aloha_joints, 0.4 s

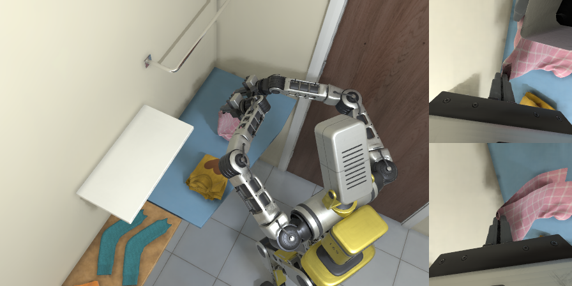R joints 102 18 -94 67 85 -47 -64, 670 -10 231, 63 42 -65, -60 -27 -75, 4. L joints 117 10 -112 76 71 -81 1, 624 94 241, 67 34 -66, -60 -27 -75, 2. Torso joints 327. Base. Camera -145 624 1554, 43 -27 -86, -53 -85 0
[2.044, 0.176, -1.958, 1.319, 1.234, -1.410, 0.015, 0.02, 1.785, 0.321, -1.641, 1.163, 1.490, -0.824, -1.110, 0.03, 0.327, 0.000, 0.000, 0.000]

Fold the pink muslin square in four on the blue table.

[1.965, 0.166, -2.011, 1.275, 1.195, -1.332, 0.038, 0.00, 1.711, 0.263, -1.680, 1.062, 1.496, -0.749, -1.155, 0.05, 0.327, 0.000, 0.000, 0.000]
